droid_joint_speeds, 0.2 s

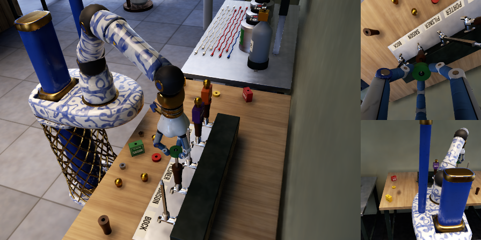R joints 42 37 16 71 -10 72 -57, 525 -299 287, 1 0 -100, 87 50 1, 34, tips 0 -25 146, 23 13 146, -21 13 146. Torso joints 573. Base. Camera 763 -865 941, -27 70 -66, 94 33 -4

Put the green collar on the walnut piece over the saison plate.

[0.00, 0.06, -0.02, 0.16, -0.02, -0.22, 0.02, 0.86, 0.000, 0.000, 0.000, 0.000, 0.000, 0.000, 0.000, 0.000, 0.000, 0.000, 0.000, 0.000, 0.00]
